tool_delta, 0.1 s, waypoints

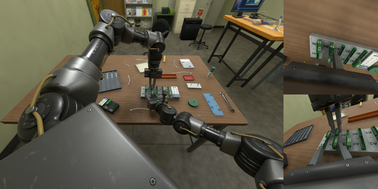R 60 508 450, -32 32 89, 95 11 30, 50. L 72 493 527, -1 97 -25, 100 0 -4, 14. Camera 550, 0 74 67, 100 0 0

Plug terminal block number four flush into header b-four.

R481502505501494504501 L506501512500499500486
